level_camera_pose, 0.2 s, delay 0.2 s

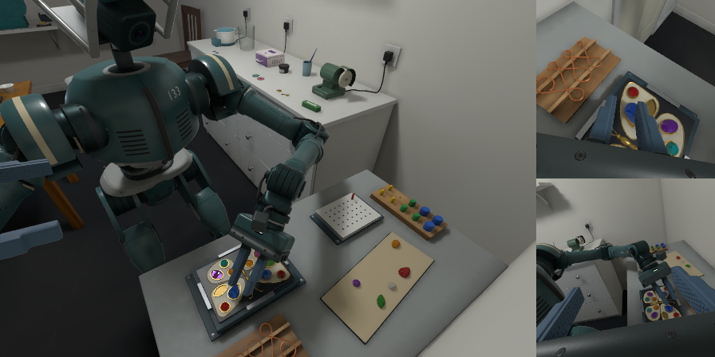R -261 213 221, 80 19 57, 57 6 -82, 110. L -51 474 255, -40 69 -60, -83 1 56, 24. Base. Camera 1339, 0 64 77, 100 0 0
R435553305580519557557506418110 L487618314460569440417501556024 B500500500

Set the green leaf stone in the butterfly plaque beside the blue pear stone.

L510616313465568435413501549024
